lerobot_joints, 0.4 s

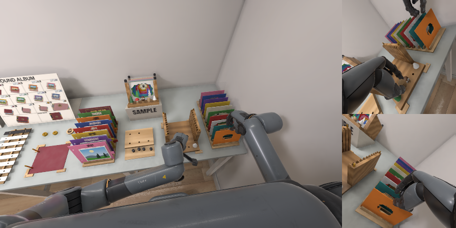R joints -23 25 2 124 22 -63 6, 426 -364 168, 0 0 -100, 100 1 0, 13, tips 17 32 124, 25 62 125, 6 62 125, -13 40 67. L joints 17 19 -76 102 -12 -66 61, 374 -101 101, 0 -1 -100, -89 45 -1, 6, tips 16 -30 123, 25 -60 125, 6 -44 64, -13 -41 57. Torso joints 832. Base. Head -8 55. Camera 121 -10 776, 57 -8 -82, -14 -99 0
{"right_j1.pos": -23.1, "right_j2.pos": 24.7, "right_j3.pos": 2.3, "right_j4.pos": 124.3, "right_j5.pos": 22.0, "right_j6.pos": -63.1, "right_j7.pos": 6.0, "right_grip.pos": 13, "right_thumb_x.pos": 16.6, "right_thumb_y.pos": 32.5, "right_thumb_z.pos": 123.9, "right_index_x.pos": 24.8, "right_index_y.pos": 61.6, "right_index_z.pos": 124.9, "right_middle_x.pos": 5.6, "right_middle_y.pos": 61.7, "right_middle_z.pos": 124.8, "right_ring_x.pos": -13.1, "right_ring_y.pos": 40.1, "right_ring_z.pos": 66.6, "left_j1.pos": 17.0, "left_j2.pos": 19.3, "left_j3.pos": -76.1, "left_j4.pos": 102.3, "left_j5.pos": -11.5, "left_j6.pos": -65.9, "left_j7.pos": 61.3, "left_grip.pos": 6, "left_thumb_x.pos": 16.2, "left_thumb_y.pos": -29.8, "left_thumb_z.pos": 123.2, "left_index_x.pos": 24.6, "left_index_y.pos": -59.7, "left_index_z.pos": 125.1, "left_middle_x.pos": 5.6, "left_middle_y.pos": -44.0, "left_middle_z.pos": 64.1, "left_ring_x.pos": -13.4, "left_ring_y.pos": -41.4, "left_ring_z.pos": 57.2, "t1.pos": 832.2, "forward.pos": 0.0, "left.pos": 0.0, "turn_left.pos": 0.0, "pan.pos": -7.9, "tilt.pos": 55.0}

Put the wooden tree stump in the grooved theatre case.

{"right_j1.pos": -23.2, "right_j2.pos": 24.7, "right_j3.pos": 2.2, "right_j4.pos": 124.5, "right_j5.pos": 21.9, "right_j6.pos": -63.1, "right_j7.pos": 6.0, "right_grip.pos": 13, "right_thumb_x.pos": 17.0, "right_thumb_y.pos": 32.5, "right_thumb_z.pos": 124.1, "right_index_x.pos": 24.4, "right_index_y.pos": 61.8, "right_index_z.pos": 125.0, "right_middle_x.pos": 5.6, "right_middle_y.pos": 61.8, "right_middle_z.pos": 124.8, "right_ring_x.pos": -13.1, "right_ring_y.pos": 40.3, "right_ring_z.pos": 67.2, "left_j1.pos": 21.2, "left_j2.pos": 9.3, "left_j3.pos": -76.6, "left_j4.pos": 84.9, "left_j5.pos": -11.1, "left_j6.pos": -59.1, "left_j7.pos": 64.0, "left_grip.pos": 0, "left_thumb_x.pos": 19.3, "left_thumb_y.pos": -41.9, "left_thumb_z.pos": 120.1, "left_index_x.pos": 23.6, "left_index_y.pos": -47.8, "left_index_z.pos": 121.0, "left_middle_x.pos": 5.6, "left_middle_y.pos": -44.4, "left_middle_z.pos": 63.6, "left_ring_x.pos": -13.4, "left_ring_y.pos": -42.4, "left_ring_z.pos": 56.2, "t1.pos": 832.5, "forward.pos": 0.1, "left.pos": 0.0, "turn_left.pos": 0.0, "pan.pos": -7.9, "tilt.pos": 55.0}
